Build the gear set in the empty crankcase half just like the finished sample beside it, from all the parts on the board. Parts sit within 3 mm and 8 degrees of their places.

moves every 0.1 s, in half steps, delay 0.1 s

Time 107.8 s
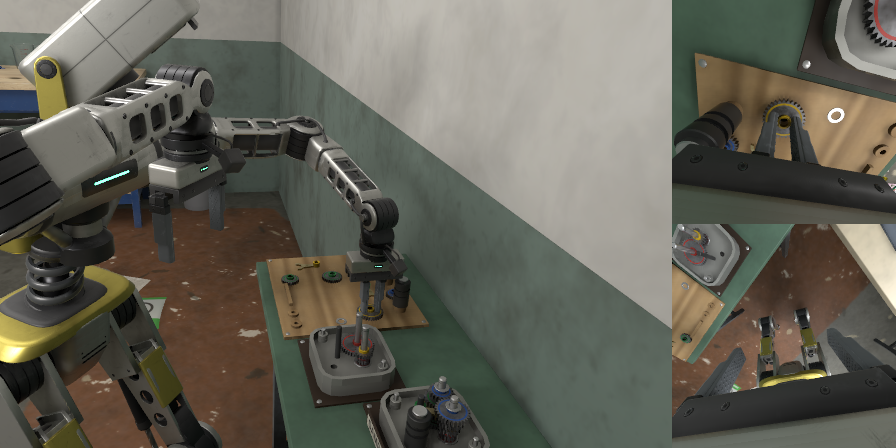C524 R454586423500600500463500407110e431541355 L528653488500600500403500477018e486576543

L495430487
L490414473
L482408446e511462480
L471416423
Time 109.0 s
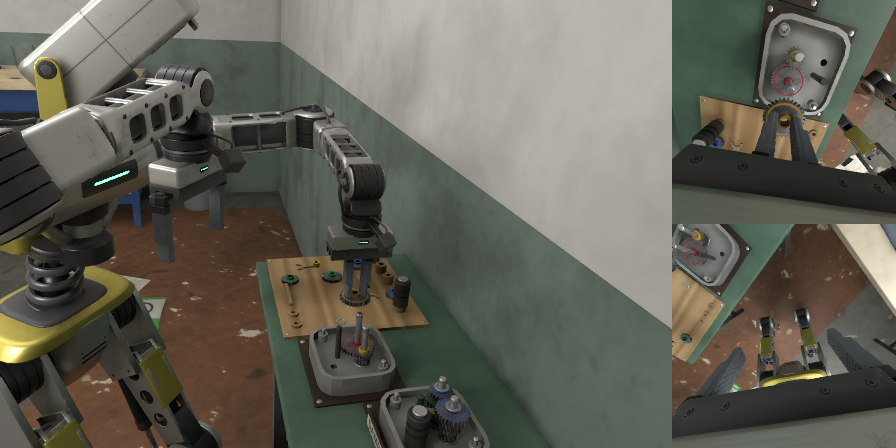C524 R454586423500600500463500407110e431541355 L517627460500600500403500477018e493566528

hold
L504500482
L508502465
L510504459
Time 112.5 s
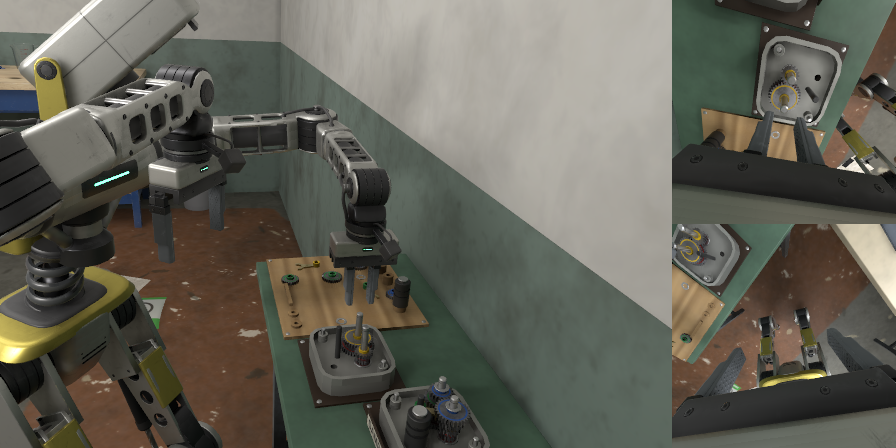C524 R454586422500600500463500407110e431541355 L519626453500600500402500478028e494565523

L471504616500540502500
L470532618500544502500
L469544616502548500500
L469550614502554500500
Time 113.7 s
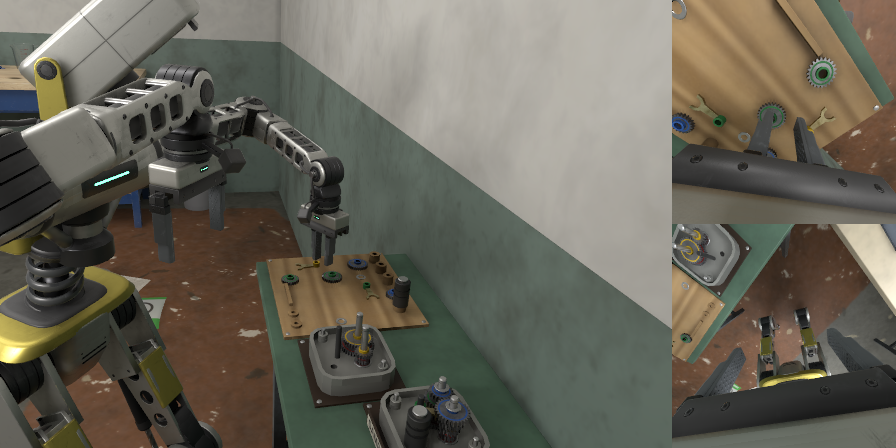C524 R454586423500600500463500407110e431541355 L500645526500600500429501571028e449572574

L488518553502508500500e463504510
L494510527
hold
hold
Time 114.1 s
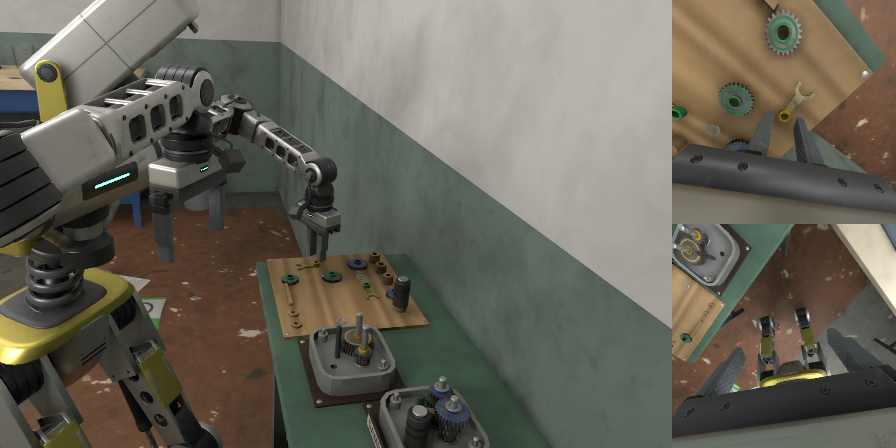C524 R454586423500600500463500407110e431542355 L497649538500600500436500577028e440573577

hold
hold
L500512500
L500522500
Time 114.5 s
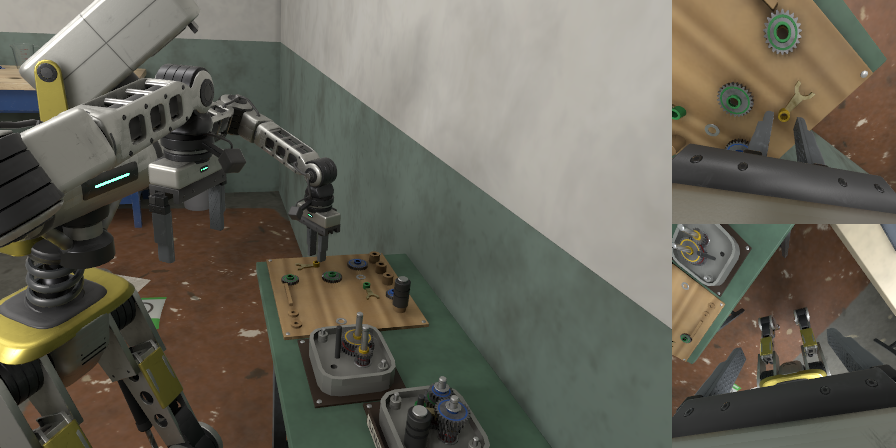C524 R454586423500600500463500407110e431542355 L497649538500600500436500577028e440573577

L500524500
L500518500
L500510500
hold
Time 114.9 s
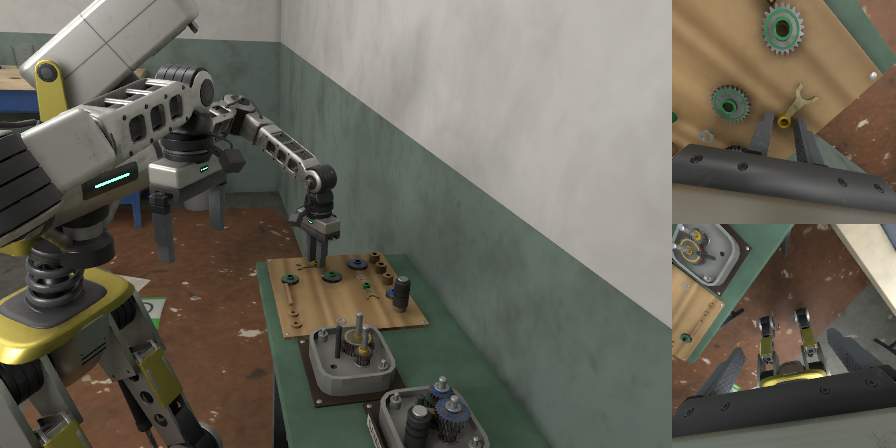C524 R454586423500600500463500407110e431542355 L497653538500600500436500577028e442573577

hold
L500500500500500500471
hold
hold
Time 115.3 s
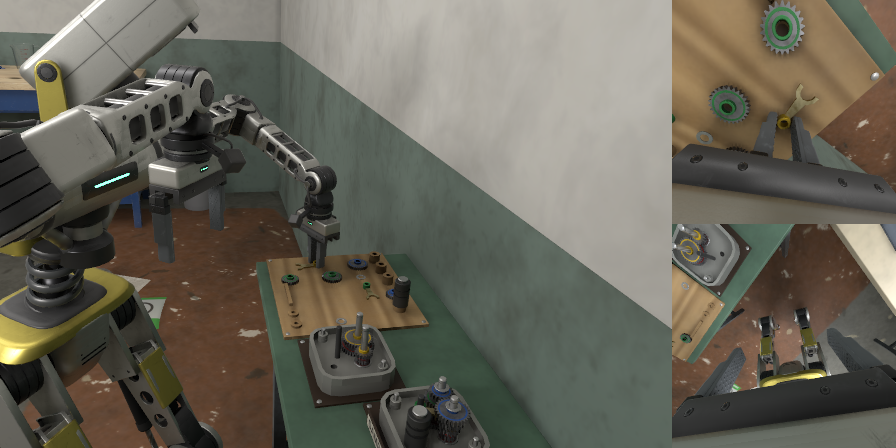C524 R454586423500600500463500407110e431542355 L497654538500600500436500577016e442573577

hold
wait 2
L500482500
L501460496500496500500
L503442488500478500500
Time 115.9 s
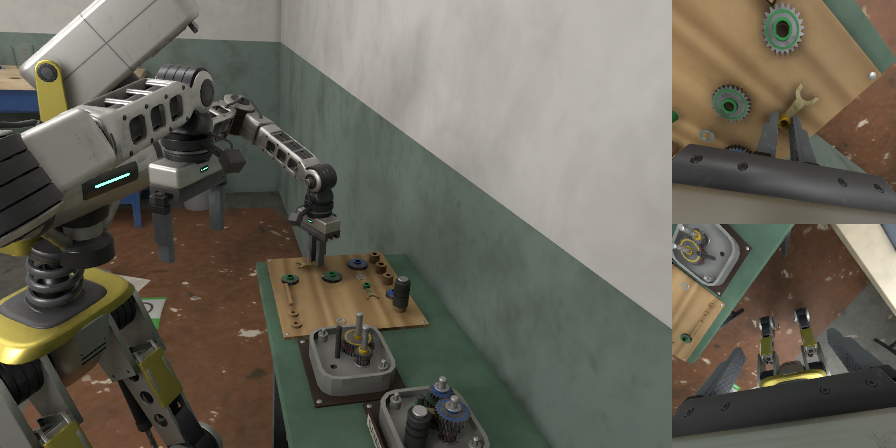C524 R454586423500600500463500407110e431542355 L497651538500600500436500577016e442572577

L503434478500460500500
L506434466500450500500
L506438456500446500500
L508446446500442502500
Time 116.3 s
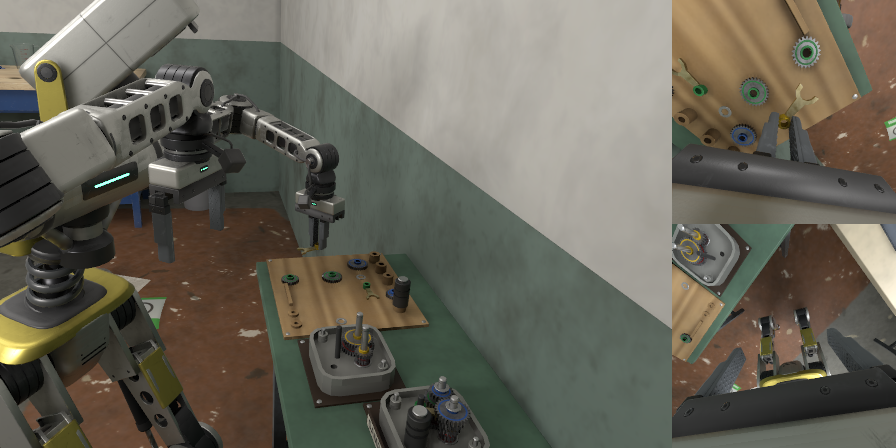C524 R454586423500600500463500407110e431542355 L498638532501600500416500555016e441572577

L510454441500436502500
L511460435500430500500
L510466432500424500500
L510470430500418500500e558488472
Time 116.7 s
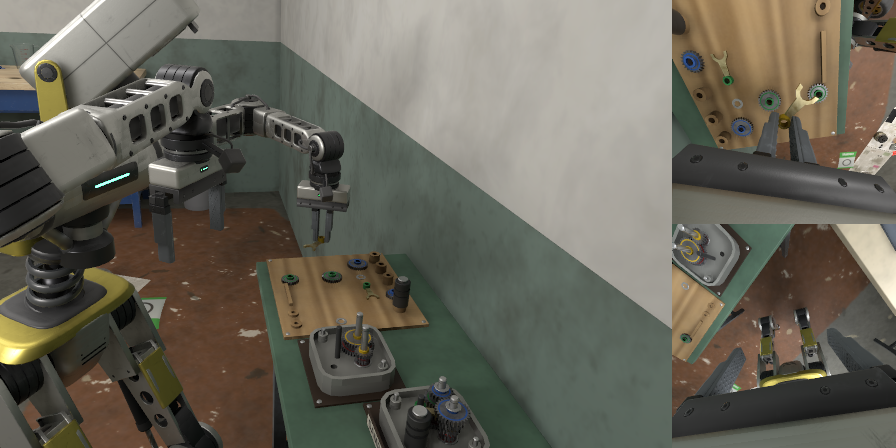C524 R454586423500600500463500407110e431542355 L500629521500600500401500516016e451572574

Re500494498 L510474429500412500500e561482469
L511478427498406500500e560484463
L513482427500402500500e559486460
L511484427500400500500
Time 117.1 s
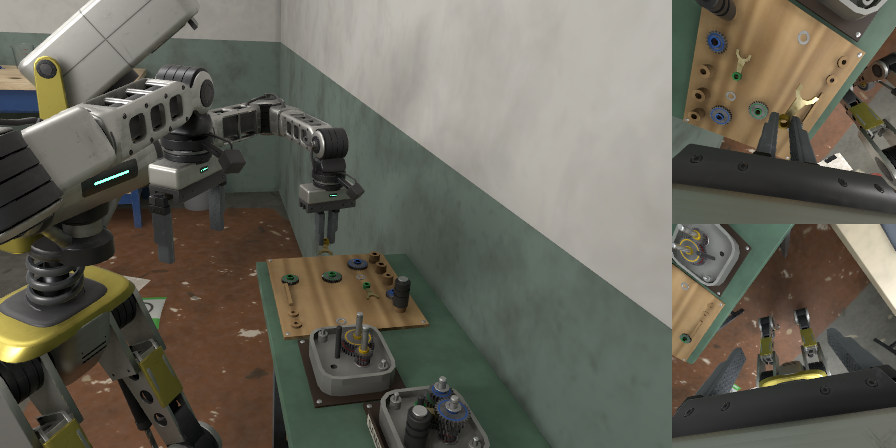C524 R454586422500600500463500407110e431541355 L502623504500600500415500447016e463569567

L511486425500400500500
L511488425500400500500
L511492425500402500500
L511494425500406498500
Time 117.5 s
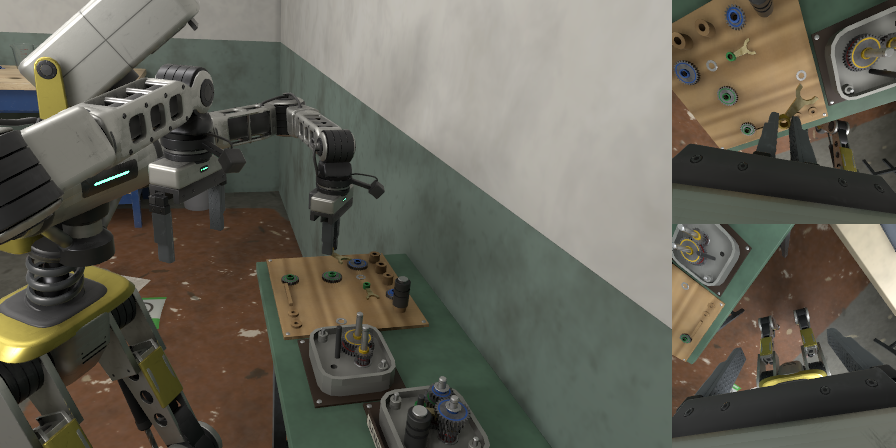C524 R454586423500600500463500407110e431541355 L504620490500600500463500407016e476567556

L512496423500410498500e545484439
L512496423498414500500e542486434
L511498425498418500500e536486434
L511502425500426500500e534494432
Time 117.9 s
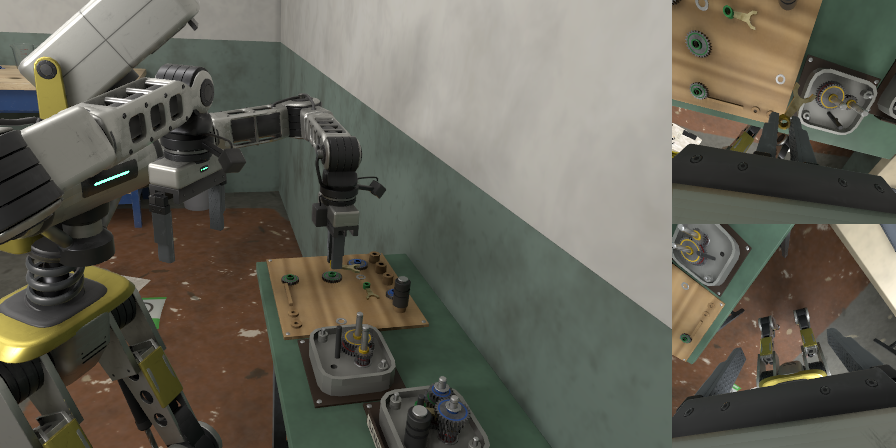C524 R454586423500600500463500407110e431541355 L507619474500600500528500404016e486564543

L511504425500432500500e531494429
L511508425500438500500
L511512425500442500500
L511516427500446500500
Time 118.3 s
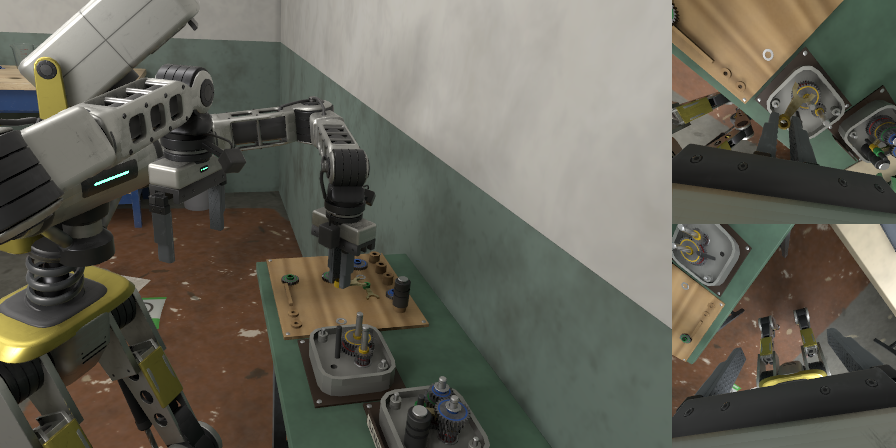C524 R454586423500600500463500407110e431541355 L509620458500600500571500430016e493563528

L510522430499452498500
L508532446499470498500
L506536466
L504524484
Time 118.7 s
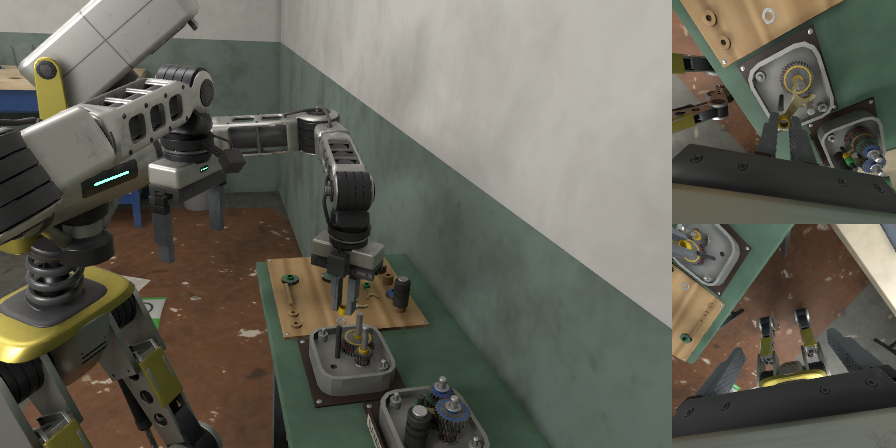C524 R454586422500600500463500407110e431541355 L512626443500600500591500458016e496565514

L501508494
hold
hold
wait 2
L495506511500510500500
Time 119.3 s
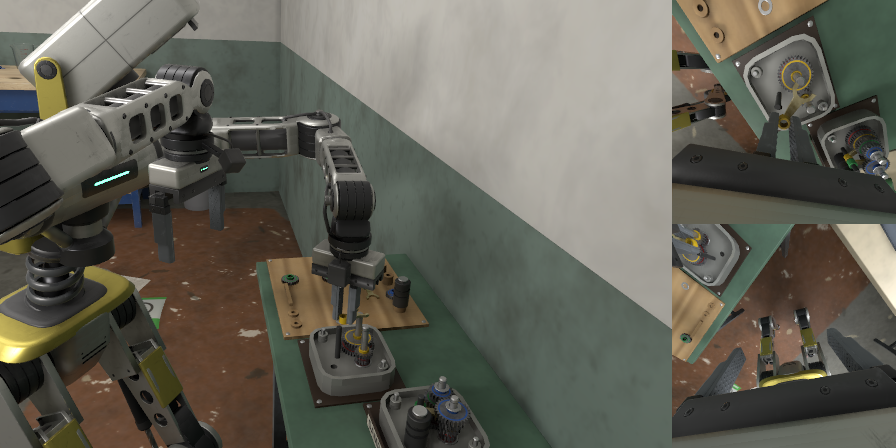C524 R454586423500600500463500407110e431541355 L512628441500600500590500457016e496566512

L492514519500516500500
L492520517500514500500
L496522507
L498520501
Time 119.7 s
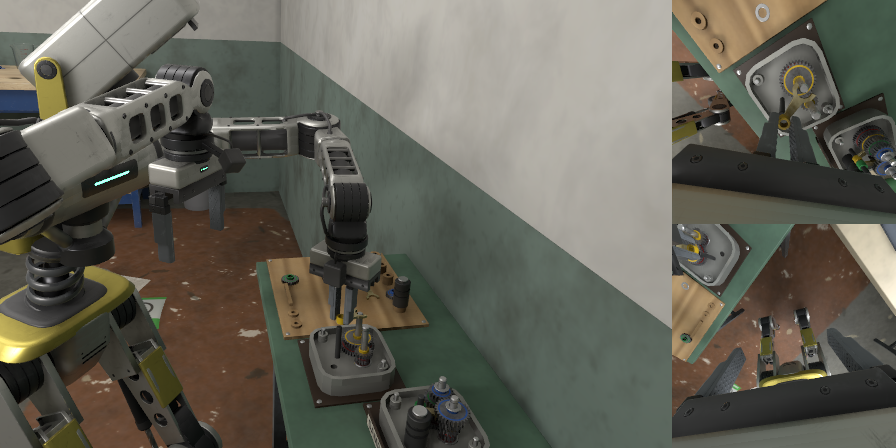C524 R454586423500600500463500407110e431541355 L511630444501600500587499450016e496567514

L498516501500502500500
L500508500
L500504500
hold
